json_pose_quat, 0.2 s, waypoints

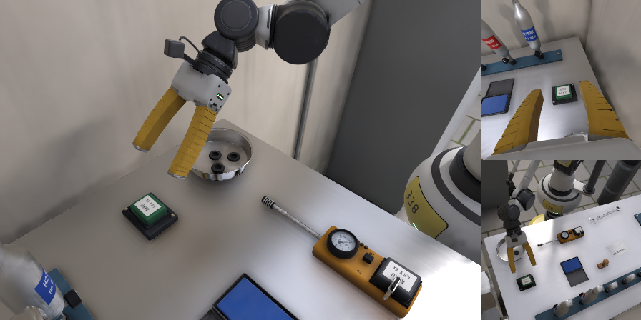R 707 42 120, 53 52 -67, 71 -71 0, 76. Camera 591 448 492, -4 -73 -68, -100 4 2
{"arm": {"position": [0.707, 0.042, 0.120], "rotation": [0.154, -0.844, -0.350, -0.375], "gripper": 0.076}}

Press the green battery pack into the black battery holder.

{"done": true}
